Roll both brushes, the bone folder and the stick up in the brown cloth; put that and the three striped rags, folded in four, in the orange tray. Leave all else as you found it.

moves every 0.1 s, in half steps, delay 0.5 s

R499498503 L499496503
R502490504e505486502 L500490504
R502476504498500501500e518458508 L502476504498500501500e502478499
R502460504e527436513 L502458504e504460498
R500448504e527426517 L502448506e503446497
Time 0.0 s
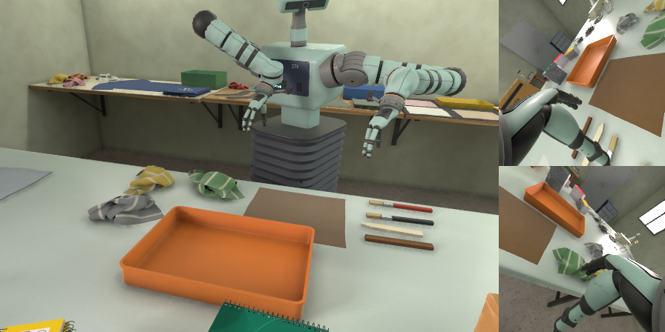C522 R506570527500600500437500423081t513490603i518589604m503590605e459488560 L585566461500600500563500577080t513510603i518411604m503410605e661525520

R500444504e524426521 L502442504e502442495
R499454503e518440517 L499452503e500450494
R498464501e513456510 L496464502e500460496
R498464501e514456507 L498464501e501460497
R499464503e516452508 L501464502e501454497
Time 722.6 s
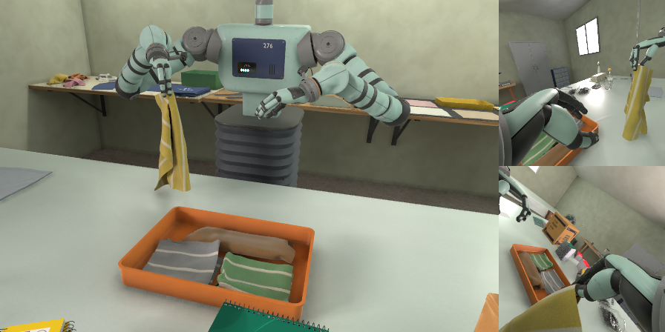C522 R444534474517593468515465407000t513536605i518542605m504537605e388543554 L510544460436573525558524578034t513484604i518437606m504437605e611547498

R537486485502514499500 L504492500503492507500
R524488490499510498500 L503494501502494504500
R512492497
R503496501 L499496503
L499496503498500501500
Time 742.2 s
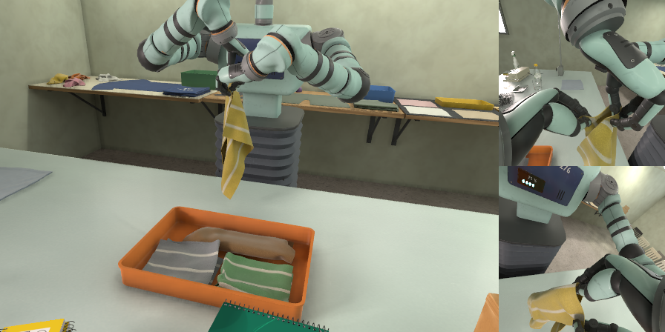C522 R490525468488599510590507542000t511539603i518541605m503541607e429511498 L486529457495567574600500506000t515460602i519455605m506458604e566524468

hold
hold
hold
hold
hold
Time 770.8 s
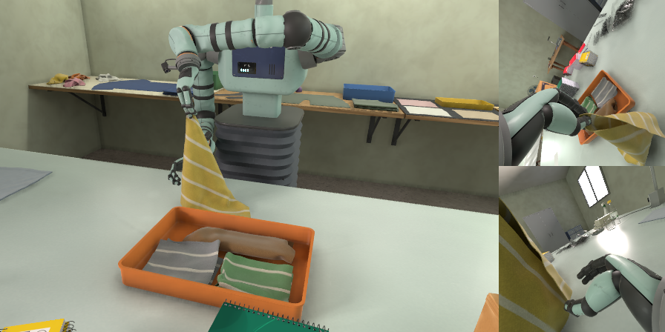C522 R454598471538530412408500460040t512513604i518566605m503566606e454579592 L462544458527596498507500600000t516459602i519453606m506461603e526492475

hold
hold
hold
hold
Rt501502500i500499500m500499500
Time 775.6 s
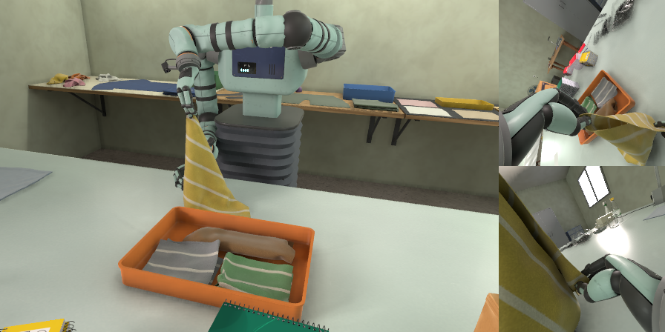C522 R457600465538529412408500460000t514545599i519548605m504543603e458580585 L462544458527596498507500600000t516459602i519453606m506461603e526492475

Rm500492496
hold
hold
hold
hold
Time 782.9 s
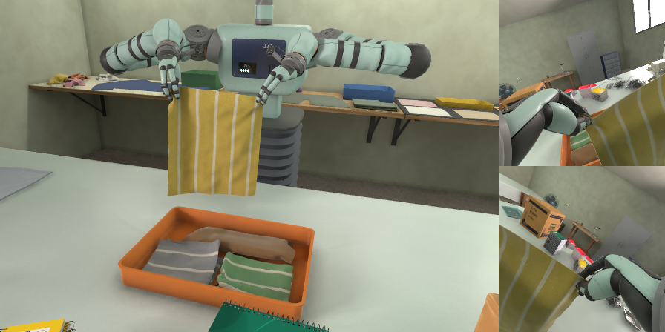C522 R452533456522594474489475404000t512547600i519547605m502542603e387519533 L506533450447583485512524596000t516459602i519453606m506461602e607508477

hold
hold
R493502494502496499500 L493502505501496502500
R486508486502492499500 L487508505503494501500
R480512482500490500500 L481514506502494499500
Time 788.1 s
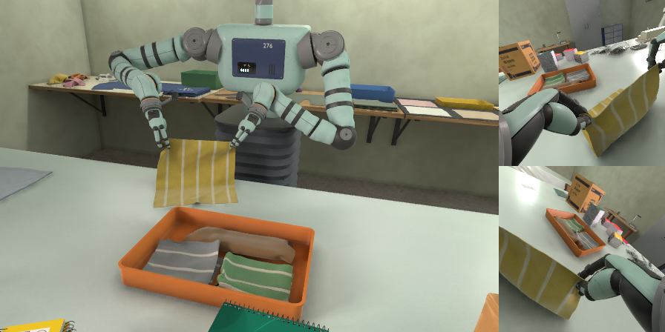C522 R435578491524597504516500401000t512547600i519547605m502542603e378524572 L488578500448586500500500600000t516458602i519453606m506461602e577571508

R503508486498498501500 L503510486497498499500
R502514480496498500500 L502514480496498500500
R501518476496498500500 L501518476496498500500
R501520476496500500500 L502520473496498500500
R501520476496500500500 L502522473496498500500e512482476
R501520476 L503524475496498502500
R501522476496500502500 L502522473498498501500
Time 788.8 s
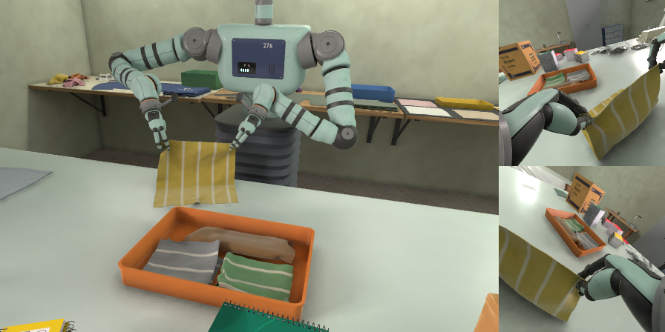C522 R435579490524597504517500401000t512547600i519547605m502542603e378526571 L488579499448586499500501600000t516458602i519453606m506461602e578571507

R502526478 L504524472498496501500
R503526477497500499500 L504526472
R503526475497500499500 L504526472497498499500e506486482
R501526476496500502500 L503526475497498499500e504488483
R502528478496500502500 L503528477498496501500e503492490
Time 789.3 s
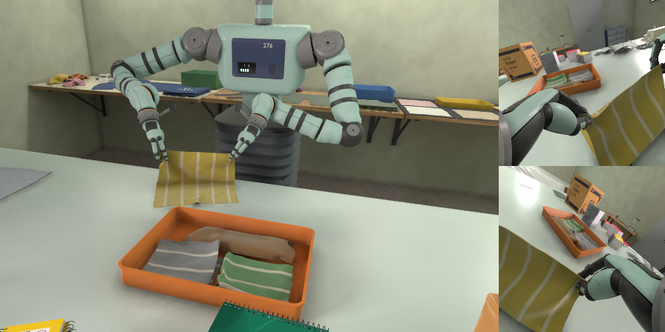C522 R435586482525597501518496402000t512547600i519547605m502542603e381533567 L488586491449586495498505600000t516458602i519453606m506461602e581567501

R502528480497500499500 L503530477496496502500
R503530481496500500500 L503532477496498500500
R501532482 L502532478497496499500
R501530482496500500500 L502530480498496501500
R503526481 L503526481496498502500
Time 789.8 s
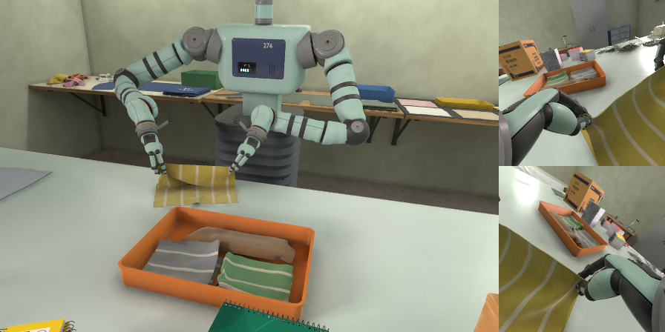C522 R435594475525597498518494402000t512547600i519547605m502542603e385540562 L488594483449586492496506600000t516458602i519453606m506461602e583564498

R503524481496500500500 L505524481496498500500e495496493
R503522481494500500500 L504522479496496500500e492496492
R504516483 L503518481496496500500
R504510488496502500500 L504512488496498500500
R502504495 L504504494
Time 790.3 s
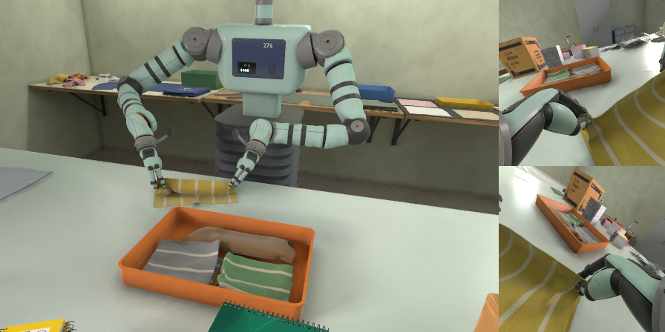C522 R435603469526597495518491402000t512547600i519547605m502542603e389546559 L488603476449585488492509599000t516458602i519453606m506461602e583563497

hold
hold
hold
hold
L500498500
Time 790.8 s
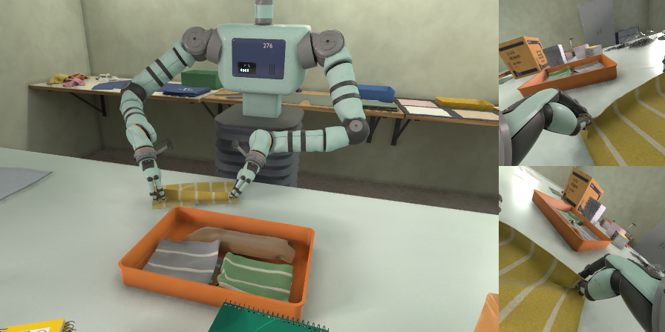C522 R435609464526596492517487402000t512547600i519547605m502542603e393550555 L489609471450585483490513599000t516458602i519453606m506461602e582563496

hold
L501498502
hold
L501498502
hold
Rt504518488i497479489m502493496 Lt501476485i497523488m498505497
Rt502505497i497487494m502498499 Lt499489494i498513494m498500499
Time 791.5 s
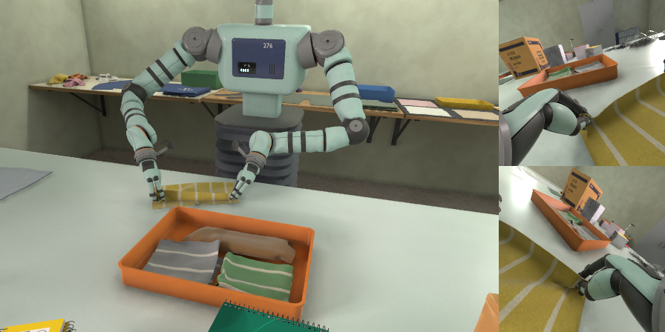C522 R435610464526596491517486402000t512547600i519547605m502542603e393550556 L489610470450585483490514599000t516458602i519453606m506461602e582563496

Rt501488504i499498499m502505502 Lt497506501i499502498m499491502
Rt501482505i499502500m501507502 Lt497512503i499498500m500488504
Rt500480505i499502500m501508502 Lt497514503i500498500m500488504
Rt500477506i499501500m501510503 Lt498512502i500498500m500491502
Rt499482504m501508502 Lt499504501i500499500m500498501
Rt500497501m500502501 Lm500501500
Rt500500499i500504499m500503499 Lt500502500i500496500m500498500
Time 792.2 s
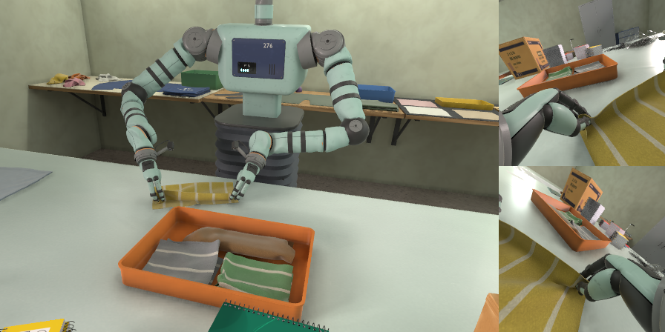C522 R435610464526596491517486402000t513546600i519548605m503543603e393550556 L489610470450585483490514599000t515461602i518451605m503458603e582563496

hold
Ri500503500 Li500497500
hold
Rm500499500
Rm500499500
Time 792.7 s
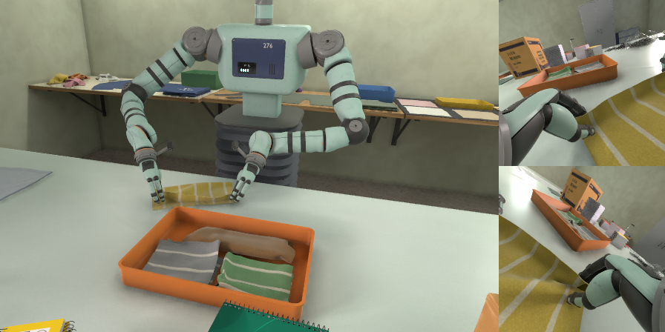C522 R435610464526596491517486402016t513523606i518550606m504552606e393550556 L489610470450585483490514599011t512473605i518450605m503449606e582563496

Rt500496500i500504500m500503500 Lt501504500i500496500m500496500
hold
hold
Rt500499500
hold
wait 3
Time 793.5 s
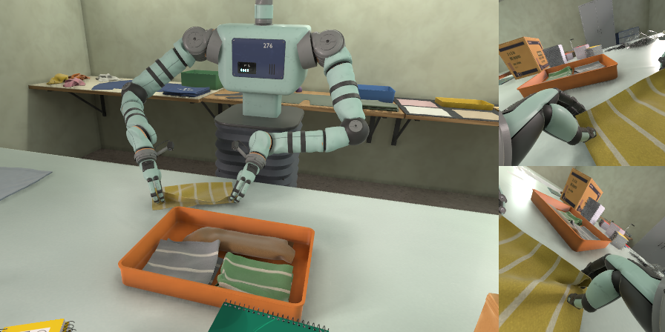C522 R435610464526596491517486402020t513523604i518556605m504555605e393550556 L489610470450585483490514599020t513477605i518445605m503444606e582563496

R502496495497500499500 L503496497496500500500
R503496486496500500500 L503494492493500499500e502506506
R503494481491500499500 L506494489493500499500e505508511
R503492477491500499500 L507494484491500499500e504504509
R503490475491500499500 L508490482489498500500
R505490474488500498500t500499500i500501500m500502500 L508490484489498500500t500501500i500499500m500499500
R505486474488500498500 L508488482491500499500
R505482474490500497500 L508482482491500499500
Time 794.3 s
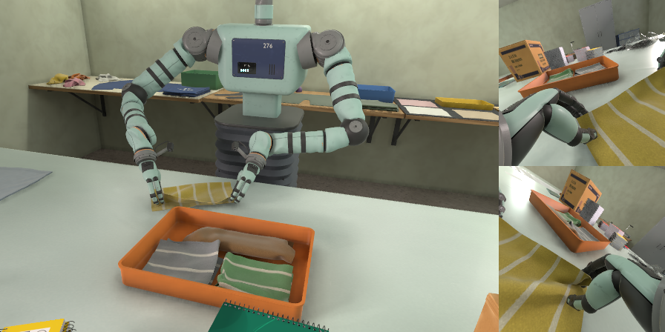C522 R436609462527596489517484403024t513521604i518558605m504557605e393550555 L489609469451585481490517598024t513479605i518443605m503442606e582563497

R502480480 L507480484493502499500
R503478486498500501500t500497500i500503500m500503500 L504478488t500502500i500498500m500499500
R503472490t500493500i500507500m500507500 L503472490501504497500t500507500i500493500m500493500
R503466492 L501468493502508495500i500493500e507478475
R502466495503500501500 L502466495502508495500e506476474
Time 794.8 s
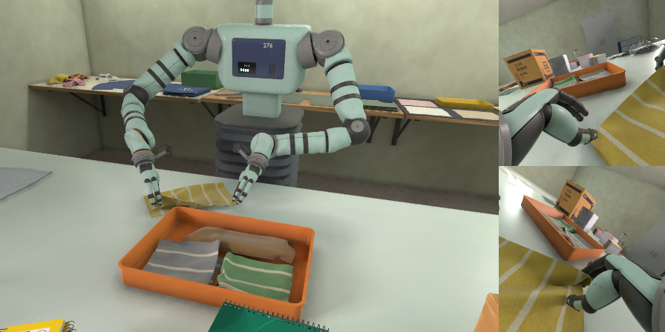C522 R436607454528594480517474405026t513520604i518559605m504558605e395551551 L491607463451583473490526596025t513480605i518442605m503441606e583563497

R503468497504500500500 L502468495504508494500e505478476
R503472497 L503474497504506494500e503482481
R502480499503500501500 L501480497503504497500
R503488501 L500486500
hold
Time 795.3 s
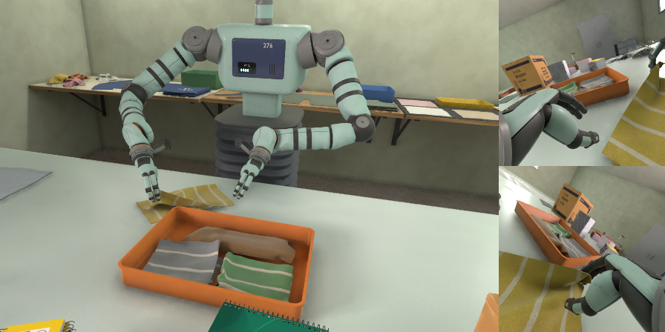C522 R437600450528594479517473405038t513515604i518565605m503565605e395549548 L492600460453584474495527596037t513485605i518435605m503435606e585559493

hold
hold
hold
R498502496500496500500
R494506492503492501500
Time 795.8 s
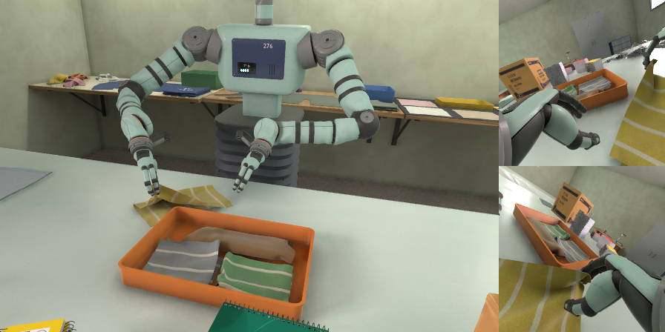C522 R437596450528594481517476404040t513513604i518566605m503566605e393547547 L492595459455586478500524597039t513486605i518434605m503434606e586556489

R491510489503490501500
R490514487503488501500e500478470
R490516487502488504500e505482470
R490516487502488504500e511492474
R494518490501490502500e515504479
R496520491501492502500
R500522494502494504500
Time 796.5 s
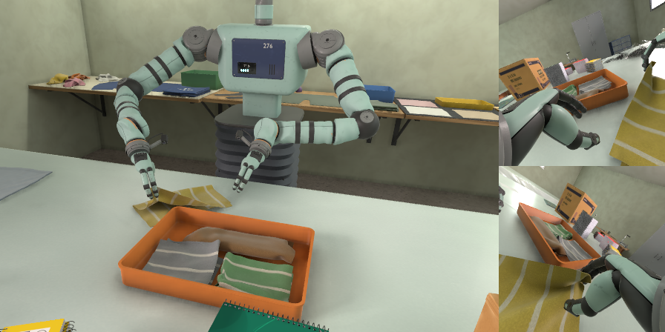C522 R436598448528595484522477405040t513513604i518566605m503566605e393544543 L492596459455586478500524597039t513486605i518434605m503434606e586556489

R500522494502494504500
R498518496501494502500
R499514498
hold
hold
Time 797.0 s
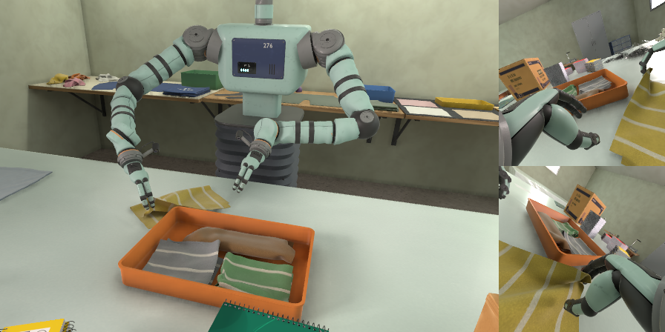C522 R433604444528595488532479408040t513513604i518566605m504566605e396543537 L492596459454586478500524597039t513486605i518434605m503434606e586555490

hold
hold
hold
hold
R503498501
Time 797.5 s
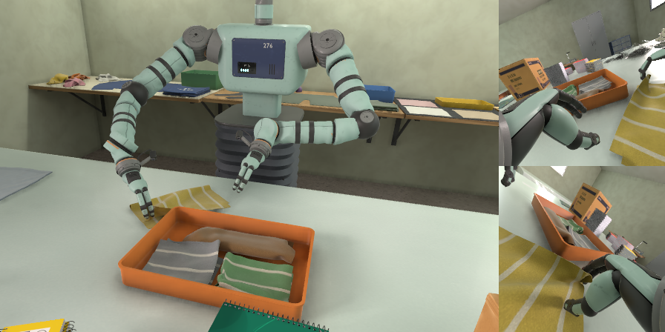C522 R433609443527596490536480409040t513513604i518566605m504566605e400547535 L492596459454586478500524597039t513486605i518434605m503434606e586555490

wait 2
R501498502
hold
R503498501
R503500501t500497500i500502500m500503500
R504500500
R506500498
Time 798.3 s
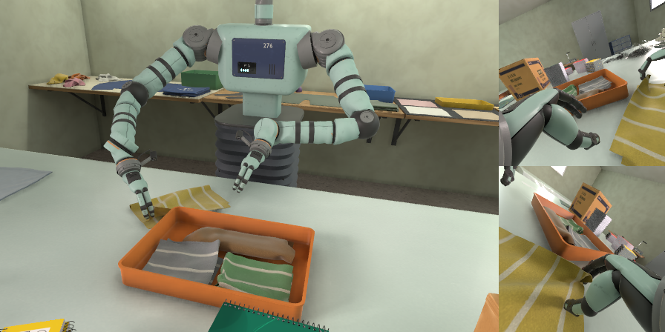C522 R433609443527596490536480409040t513513604i518566605m504566605e400547535 L492596459454586478500524597039t513486605i518434605m503434606e586555490

R505498496t500496500i499503500m500503500
R503496497t500497500
R503496497t500495500i500505500m500505500
R505496496t500498500i500502500m500502500
R505498496t500495500i500505500m500505500
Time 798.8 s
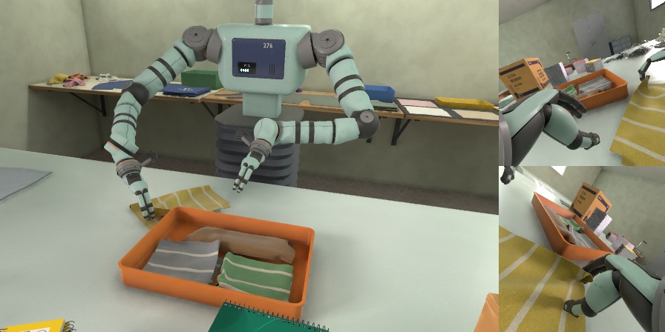C522 R433610443527596490536480409043t513512604i518567605m503568605e401547535 L492596459454586478500524597039t513486605i518434605m503434606e586555490

R503498497t500497500i500502500m500502500
R503498497t500493500i500506500m500506500
R503498497t500495500i500502500m500502500
R505498496t500491500i500506500m500506501
Rt500491500
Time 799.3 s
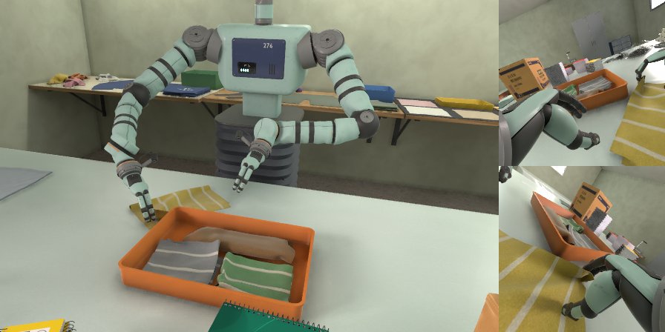C522 R434610441527596490536480409052t512507604i518572605m503572605e402547533 L492596459454586478500524597039t513486605i518434605m503434606e586555490

R503500501t500492499m500503500
hold
Rt500508501i500494500m500497499
Rt500524502i500485501m500492500
Rt501536499i499478500m500488500
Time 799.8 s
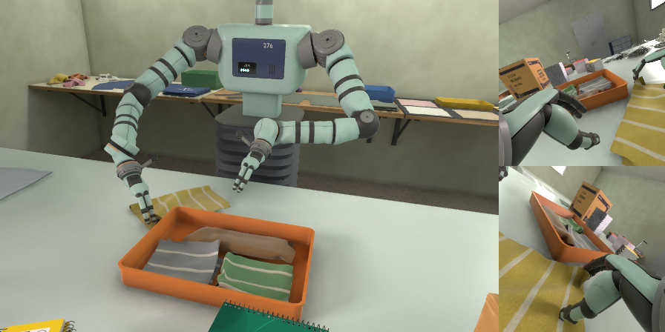C522 R434610439527596490536481409064t513501605i518577606m503577605e403547532 L492596459454586478500524597039t513486605i518434605m503434606e586555490

R503500501t500525499i500487500m500492500
Rt500510497i500494498m500493499
Rt500507496i500489497m500485498
Rt499502498i500492498m500487499
Rt499488501i500506501m500500501
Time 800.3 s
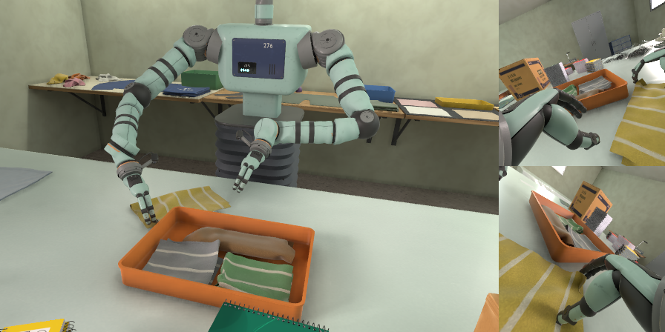C522 R434610439527596490536481409069t514497605i518577606m503579605e403547531 L492596459454586478500524597039t513486605i518434605m503434606e586555490

Rt499481502i500516501m500511501
Rt499478502i500520501m500517501
Rt500480500i500518500m500517500
Rt500485500m500512500
Rt500488499
